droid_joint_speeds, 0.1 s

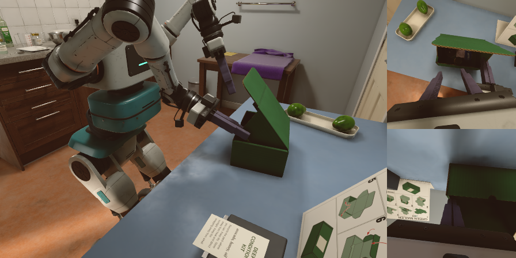R joints 121 12 -135 130 -152 84 141, 529 -89 113, 93 0 -37, 2 100 4, 2. L joints 141 20 -115 112 -71 68 -79, 442 54 197, 42 1 -91, 27 -96 12, 58. Torso joints 258. Base. Camera 610 -674 438, -34 81 -48, 92 39 1

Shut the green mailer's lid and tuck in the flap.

[-0.03, 0.00, -0.02, -0.01, -0.03, 0.00, 0.02, 1.00, 0.29, 0.03, 0.01, -0.62, 0.62, 0.43, 0.57, 0.53, 0.009, 0.000, 0.000, 0.00]
